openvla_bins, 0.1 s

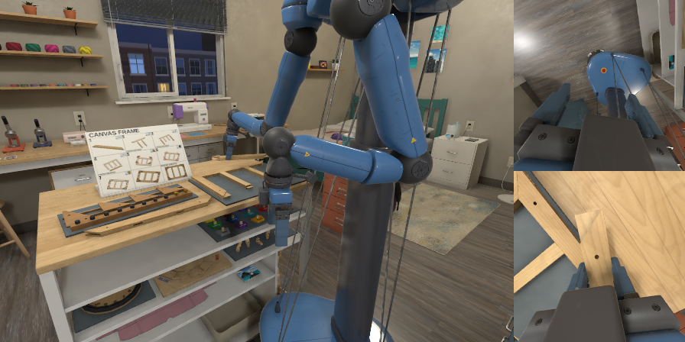R -158 -79 1476, -20 94 27, -19 -30 93, 40. L 52 149 685, 1 95 31, -12 -31 94, 94. Base. Camera 472, -1 -95 -31

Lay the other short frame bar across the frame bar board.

147 125 132 128 148 135 0 128 128 128 128 128 128 255 128 128 128
